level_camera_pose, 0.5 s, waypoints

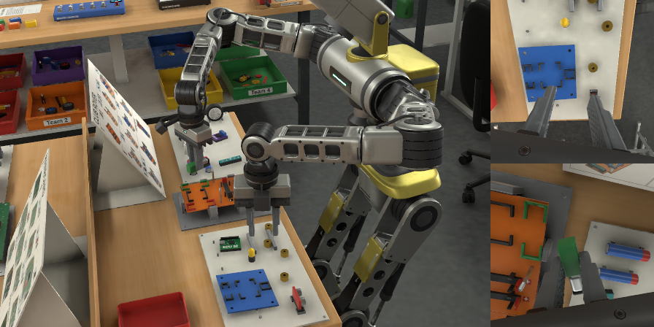R -174 876 1431, 1 100 0, -62 0 78, 18. L 0 798 1031, 0 100 0, 100 0 -2, 38. Base. Camera 948, -2 53 85, 100 5 0
R457719608501600500438500578018 L500699508500600500600500498038 B500500500

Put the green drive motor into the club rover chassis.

R455721594500600500476500597000
